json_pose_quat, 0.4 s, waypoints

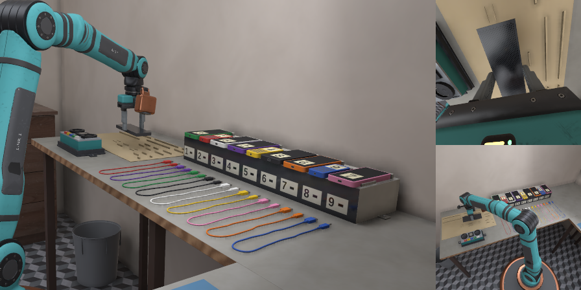R 469 575 79, 0 2 -100, 94 35 1, 59. Camera 289 -1100 360, 29 94 -20, 96 -29 5
{"arm": {"position": [0.469, 0.575, 0.079], "rotation": [0.008, -0.572, -0.820, -0.009], "gripper": 0.059}}

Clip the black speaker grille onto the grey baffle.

{"arm": {"position": [0.350, 0.556, 0.097], "rotation": [0.004, -0.567, -0.824, -0.003], "gripper": 0.047}}
